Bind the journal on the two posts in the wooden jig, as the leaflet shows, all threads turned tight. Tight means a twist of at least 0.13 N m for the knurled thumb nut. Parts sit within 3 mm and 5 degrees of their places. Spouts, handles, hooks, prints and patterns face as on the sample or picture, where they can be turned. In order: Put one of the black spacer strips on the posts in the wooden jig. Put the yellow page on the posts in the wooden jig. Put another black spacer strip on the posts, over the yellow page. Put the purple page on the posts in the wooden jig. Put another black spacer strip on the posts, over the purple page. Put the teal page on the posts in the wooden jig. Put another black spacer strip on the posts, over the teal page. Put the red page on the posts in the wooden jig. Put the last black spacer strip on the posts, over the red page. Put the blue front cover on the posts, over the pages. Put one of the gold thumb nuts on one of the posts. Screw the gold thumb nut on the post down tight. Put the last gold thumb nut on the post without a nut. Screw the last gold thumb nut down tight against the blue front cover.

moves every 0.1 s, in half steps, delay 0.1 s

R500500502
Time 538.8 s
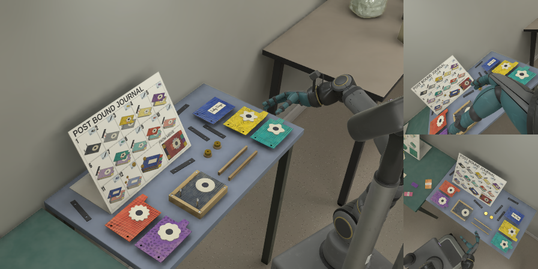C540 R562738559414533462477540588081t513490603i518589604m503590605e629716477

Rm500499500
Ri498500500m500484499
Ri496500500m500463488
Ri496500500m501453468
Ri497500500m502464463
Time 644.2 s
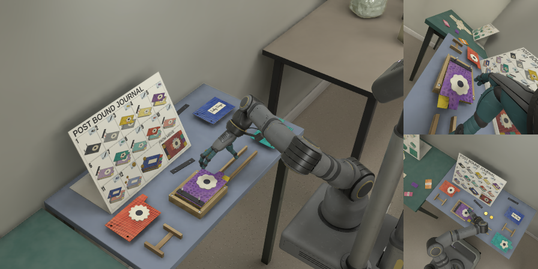C540 R528800567499600493409496460081t513478596i518602597m503602598e577739510

R554500566474534493500e488496558
R554502566474534495500e488500560
R556502566472534497500i500499500e490500564
R556502566472534497500e494500566
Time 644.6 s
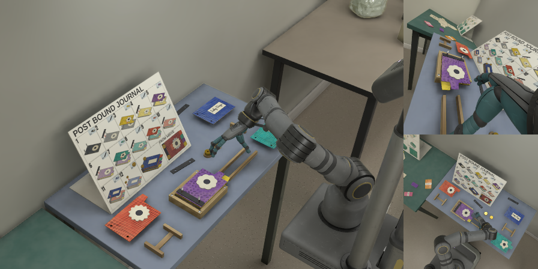C540 R538800578500597477402495480081t513477596i518602597m503602598e575738521

R558502566474536499500e496502568
R558504566474536501500e500504568
R560504568476536503500e502504572
R562506570476536503500e515496576
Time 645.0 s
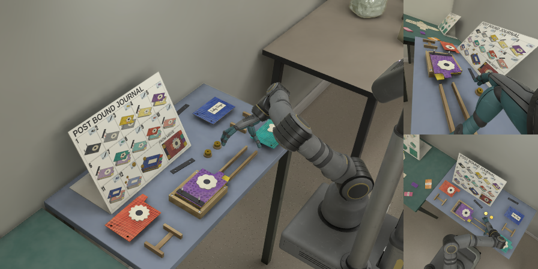C540 R547801589493592461400494503081t513477596i518601597m503602598e574738533

R564506570476538505500e527490577
R564506570478538505500
R566506572480538507500
R569508574482538507500e537500575
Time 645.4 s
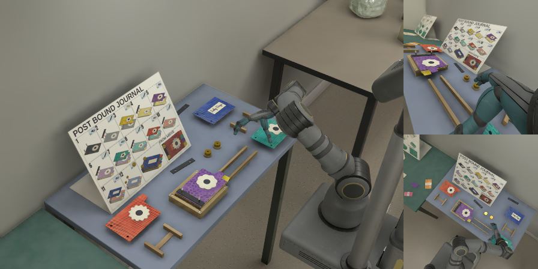C540 R558801601481585451404493526081t513477596i518601597m503602598e577738546

R571512576482538509500
R573512576484538509500
R573518576486536508500
R571524574488534508500
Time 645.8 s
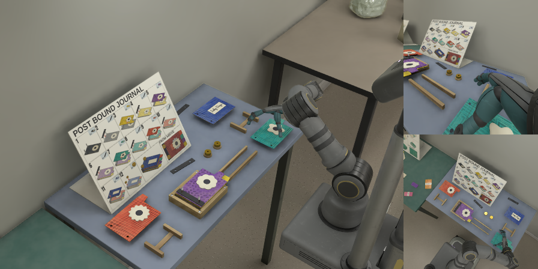C540 R570803614465578449413493548081t513477596i518601597m503602598e583739560

R556530560492524506500e540520561
R539532543
R521522523
hold
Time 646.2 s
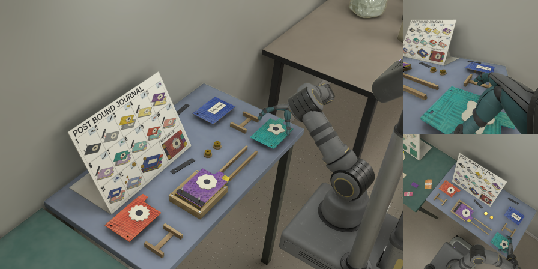C540 R579808624456575450420492560081t513477596i518601597m503602598e589742571

hold
R500500500
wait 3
R500500498
R498500498
hold
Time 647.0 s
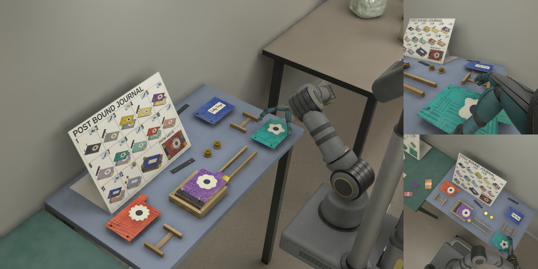C540 R580809625456575451420492560081t513477596i518601597m503602598e590743572

hold
hold
R500510500
R500518500
R500524500
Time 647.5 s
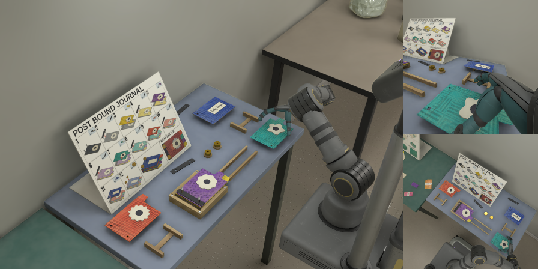C540 R579810625456575451420492560081t513477596i518601597m503602598e590744572

R500522500
R500518500
R500514500
hold
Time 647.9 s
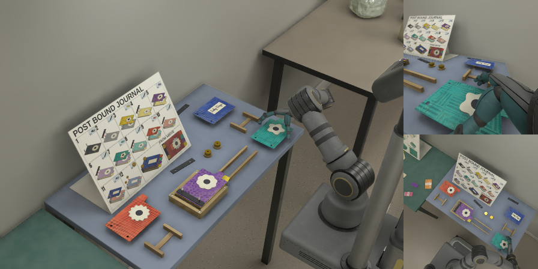C540 R579814625456575450420492560081t513477596i518601597m503602598e590745574

hold
hold
Rt500505503i500496503m500496503
hold
R500500500i500496503m500495503
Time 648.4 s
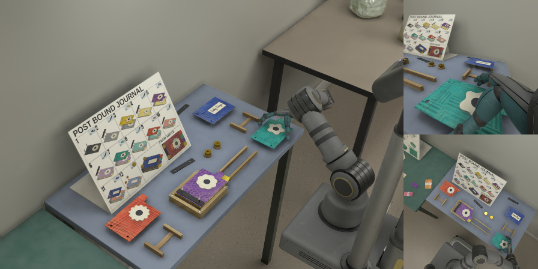C540 R579814625456575451420492560081t513479598i518599598m503600599e590746574

Rt500503501i500495503m500495503
Rt500502501
hold
Rt500499500m501500500
